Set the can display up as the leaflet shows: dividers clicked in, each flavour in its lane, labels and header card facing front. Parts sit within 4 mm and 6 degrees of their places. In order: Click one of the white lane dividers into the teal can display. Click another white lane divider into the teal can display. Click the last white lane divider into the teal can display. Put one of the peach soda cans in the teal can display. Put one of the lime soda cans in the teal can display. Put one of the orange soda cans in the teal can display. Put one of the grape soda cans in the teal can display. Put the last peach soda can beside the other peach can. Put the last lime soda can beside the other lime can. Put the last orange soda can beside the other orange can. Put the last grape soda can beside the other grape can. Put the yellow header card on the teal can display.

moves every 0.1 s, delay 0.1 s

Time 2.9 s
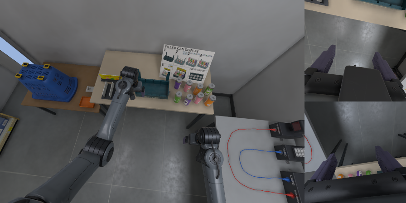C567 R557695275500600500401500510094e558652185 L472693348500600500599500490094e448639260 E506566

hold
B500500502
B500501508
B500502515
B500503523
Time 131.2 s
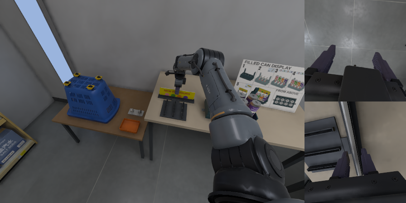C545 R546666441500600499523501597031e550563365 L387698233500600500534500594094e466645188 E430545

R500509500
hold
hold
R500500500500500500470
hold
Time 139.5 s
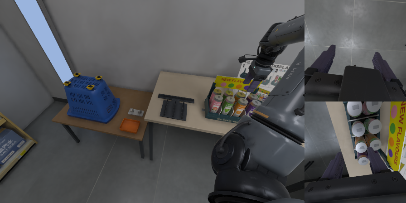C545 R627613392500600500522500597060e592514323 L387698233500600500534500594094e466645188 E430545

done
